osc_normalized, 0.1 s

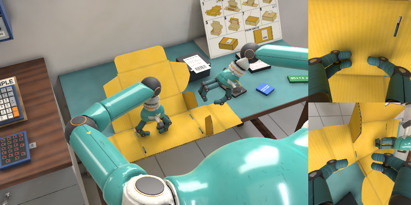R 510 -163 103, 5 60 -80, 8 79 60, 48, tips 0 -33 130, 12 32 131, -12 32 130. L 530 56 2, 1 -1 -100, 0 100 -1, 31, tips 0 25 129, 12 -24 131, -12 -24 131. Base. Camera -260 326 952, 69 -24 -69, -37 -93 -4

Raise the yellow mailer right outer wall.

[-0.066, -0.115, -0.051, -0.039, -0.007, -0.095, 0.24, 0.000, 0.000, 0.000, 0.000, 0.000, 0.000, 0.000, 0.000, 0.000, 0.000, 0.000, 0.000, 0.000, 0.000, 0.000, 0.39, 0.000, 0.000, 0.000, 0.000, 0.000, 0.000, 0.000, 0.000, 0.000, 0.000, 0.000, 0.000]
